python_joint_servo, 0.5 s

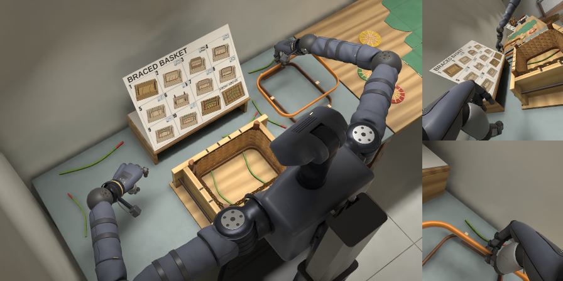R joints 89 64 -112 79 79 -32 25, 621 -443 848, 0 0 -100, 100 1 0, 0, tips 15 36 124, 22 51 125, 6 51 124, -10 41 58, -22 41 52. L joints 73 90 -83 110 137 -48 -69, 439 315 960, 14 -28 -95, -40 86 -31, 22, tips 15 -21 124, 15 -73 125, 6 -43 74, -10 -41 66, -21 -39 59. Torso joints 668. Base. Camera -274 554 2410, 42 -30 -86, -59 -81 0
right.servo_j([1.562, 1.112, -1.959, 1.380, 1.375, -0.563, 0.428])
right.gripper.move(0.000)
right.move_thumb(0.015, 0.036, 0.124)
right.move_index(0.022, 0.051, 0.125)
right.move_middle(0.006, 0.051, 0.124)
right.move_ring(-0.010, 0.041, 0.058)
right.move_little(-0.022, 0.041, 0.052)
left.servo_j([1.276, 1.567, -1.448, 1.922, 2.392, -0.830, -1.198])
left.gripper.move(0.022)
left.move_thumb(0.015, -0.021, 0.124)
left.move_index(0.015, -0.073, 0.125)
left.move_middle(0.006, -0.043, 0.074)
left.move_ring(-0.010, -0.041, 0.066)
left.move_little(-0.021, -0.039, 0.059)
torso.move(0.668)
base.move(0.000, 0.000, 0.000)

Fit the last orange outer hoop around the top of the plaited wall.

right.servo_j([1.602, 1.134, -1.935, 1.408, 1.390, -0.626, 0.409])
right.move_thumb(0.019, 0.068, 0.108)
right.move_index(0.019, 0.035, 0.117)
right.move_middle(0.005, 0.041, 0.118)
right.move_ring(-0.010, 0.042, 0.056)
right.move_little(-0.022, 0.042, 0.051)
left.servo_j([1.275, 1.568, -1.448, 1.923, 2.393, -0.830, -1.198])
left.move_index(0.015, -0.072, 0.125)
left.move_middle(0.006, -0.044, 0.074)
left.move_little(-0.022, -0.039, 0.059)
